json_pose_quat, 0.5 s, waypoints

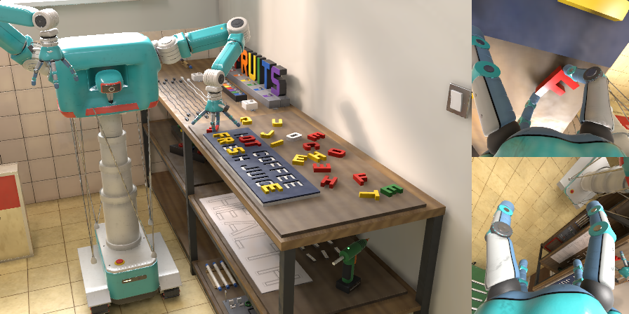R 359 -217 323, 0 0 -100, 0 100 0, 126, tips 0 -73 123, 72 0 123, 0 72 123, -72 0 123. L 290 400 33, 1 0 -100, 86 -52 1, 55, tips 0 35 123, 98 0 106, 0 -34 123, -98 0 106. Base. Camera 2370 -269 844, -86 31 -40, 35 94 -2
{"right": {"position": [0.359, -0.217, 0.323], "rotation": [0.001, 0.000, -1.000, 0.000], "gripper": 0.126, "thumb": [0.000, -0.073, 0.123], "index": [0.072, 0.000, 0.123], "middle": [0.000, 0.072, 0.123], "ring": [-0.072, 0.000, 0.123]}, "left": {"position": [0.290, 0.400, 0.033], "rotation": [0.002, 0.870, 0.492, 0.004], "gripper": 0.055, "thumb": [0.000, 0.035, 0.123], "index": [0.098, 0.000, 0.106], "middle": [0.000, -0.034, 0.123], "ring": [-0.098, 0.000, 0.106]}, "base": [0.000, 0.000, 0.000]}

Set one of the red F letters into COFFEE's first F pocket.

{"left": {"position": [0.289, 0.400, 0.071], "gripper": 0.040, "thumb": [0.000, 0.024, 0.121], "index": [0.099, 0.000, 0.106], "middle": [0.000, -0.020, 0.119]}}
